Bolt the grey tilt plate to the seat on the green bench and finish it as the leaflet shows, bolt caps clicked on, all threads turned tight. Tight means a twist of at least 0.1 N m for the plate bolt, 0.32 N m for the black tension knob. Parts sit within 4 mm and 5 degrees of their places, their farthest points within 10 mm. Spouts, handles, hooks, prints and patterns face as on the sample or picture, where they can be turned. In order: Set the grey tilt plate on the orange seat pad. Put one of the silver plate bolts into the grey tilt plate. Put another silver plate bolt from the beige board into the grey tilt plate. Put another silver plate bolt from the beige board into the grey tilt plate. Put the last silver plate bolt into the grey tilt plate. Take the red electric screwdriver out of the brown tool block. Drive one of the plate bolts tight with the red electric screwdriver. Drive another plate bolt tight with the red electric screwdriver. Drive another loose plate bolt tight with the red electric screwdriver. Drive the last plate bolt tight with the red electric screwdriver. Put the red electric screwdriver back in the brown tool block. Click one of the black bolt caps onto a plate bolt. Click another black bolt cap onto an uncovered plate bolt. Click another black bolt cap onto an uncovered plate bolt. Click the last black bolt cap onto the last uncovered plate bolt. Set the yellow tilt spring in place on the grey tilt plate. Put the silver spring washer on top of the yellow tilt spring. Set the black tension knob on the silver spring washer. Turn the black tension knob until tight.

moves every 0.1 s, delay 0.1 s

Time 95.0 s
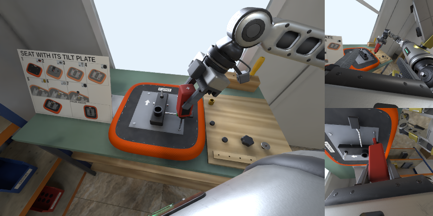C550 R514570315454588493515500401042e607534300 L415525261583507555556483419110e394580196 E479550

hold
R500506500
R500509500
R500510500
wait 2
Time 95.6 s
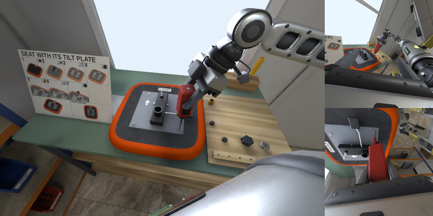C550 R514570315454588493515500401042e608535300 L415525261583507556556483419110e395580197 E479550

hold
R499510501
hold
hold
